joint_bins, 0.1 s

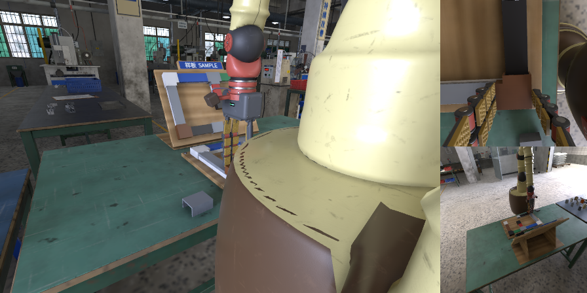R joints 25 -4 51 121 1 12 79, 310 -129 70, 0 0 -100, -97 26 0, 53. Torso joints 284. Base. Camera 9 291 307, 61 -71 -36, -75 -66 2

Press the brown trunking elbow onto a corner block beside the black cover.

128 128 128 128 128 128 128 84 128 128 128 128
